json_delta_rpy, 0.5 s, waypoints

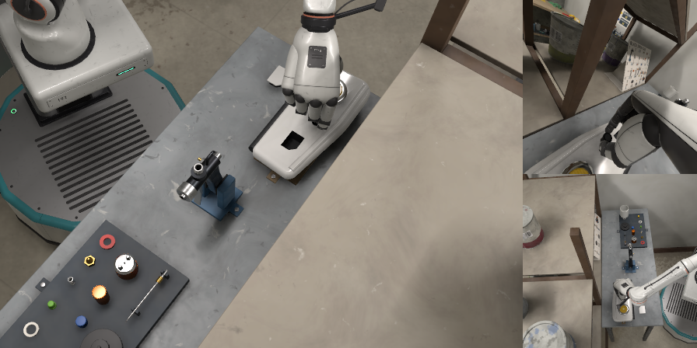R 583 385 100, 8 6 -99, 79 -61 3, 7, tips 22 46 176, 22 86 178, 9 63 89, -14 60 80, -31 59 73. Camera 1078 -128 1198, -36 27 -89, 51 86 5

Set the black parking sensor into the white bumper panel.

{"arm": {"position": {"x": -10.6, "y": -0.7, "z": -12.0}, "grip": 0.00, "thumb": {"thumb_x": 0.8, "thumb_y": 7.5, "thumb_z": -1.9}, "index": {"index_x": 0.8, "index_y": -6.6, "index_z": -1.9}, "middle": {"middle_x": -0.1, "middle_y": -0.2, "middle_z": 0.6}, "ring": {"ring_x": -0.2, "ring_y": 0.3, "ring_z": -0.4}, "little": {"little_x": 0.6, "little_y": -0.1, "little_z": 0.4}}}
